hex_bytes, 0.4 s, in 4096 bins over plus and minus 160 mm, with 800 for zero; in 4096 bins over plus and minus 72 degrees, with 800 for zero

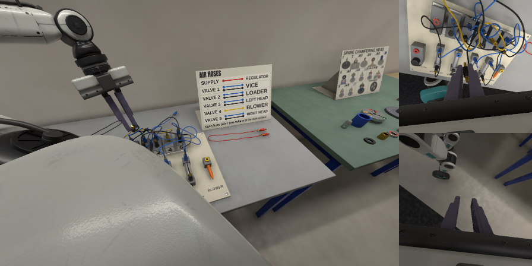R 468 314 -266, -24 94 24, 71 0 71, 27. L -226 294 327, 24 95 -21, 74 -3 68, 12. Base. Head 45 45. Camera 510, 0 71 71, 100 0 0

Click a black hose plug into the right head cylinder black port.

800800800800800800CA83F1814B767FA66F7C9FFF800800800800800
